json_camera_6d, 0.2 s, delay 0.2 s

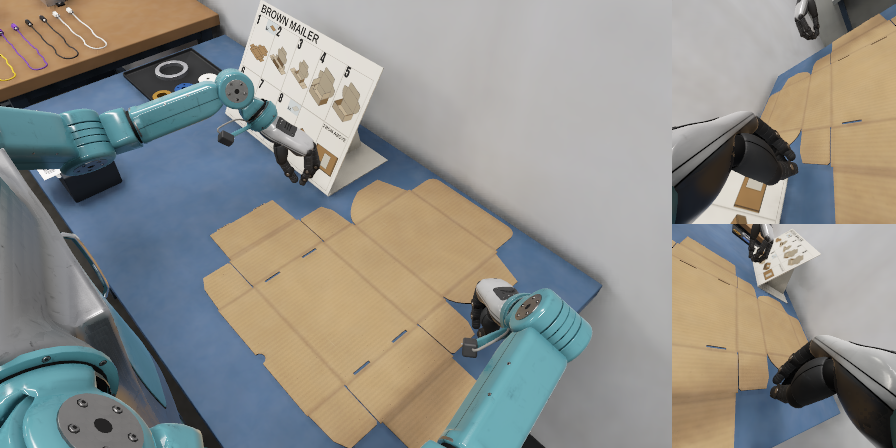R 232 165 808, 0 64 77, -1 -77 64, 2, tips 15 39 125, 21 56 125, 4 56 125. L -77 -96 1048, 5 69 73, -99 -8 14, 2, tips 15 -38 124, 21 -55 126, 4 -55 126. Base. Camera 1597, 0 -68 -73
{"right": {"position": [0.232, 0.165, 0.808], "rotation": [-1.000, 0.008, -0.013, -0.014, -0.766, 0.643], "gripper": 0.002, "thumb": [0.015, 0.039, 0.125], "index": [0.021, 0.056, 0.125], "middle": [0.004, 0.056, 0.125]}, "left": {"position": [-0.077, -0.096, 1.048], "rotation": [-0.154, 0.724, -0.673, -0.987, -0.078, 0.142], "gripper": 0.002, "thumb": [0.015, -0.038, 0.124], "index": [0.021, -0.055, 0.126], "middle": [0.004, -0.055, 0.126]}, "base": [0.000, 0.000, 0.000]}

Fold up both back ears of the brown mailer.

{"right": {"position": [0.229, 0.209, 0.851], "rotation": [-1.000, 0.014, -0.019, -0.023, -0.766, 0.643], "gripper": 0.002, "thumb": [0.015, 0.039, 0.125], "index": [0.021, 0.055, 0.125], "middle": [0.003, 0.055, 0.125]}, "left": {"position": [-0.081, -0.051, 1.089], "rotation": [-0.154, 0.724, -0.673, -0.987, -0.078, 0.142], "gripper": 0.002, "thumb": [0.015, -0.038, 0.124], "index": [0.021, -0.055, 0.126], "middle": [0.004, -0.056, 0.125]}, "base": [0.000, 0.000, 0.000]}
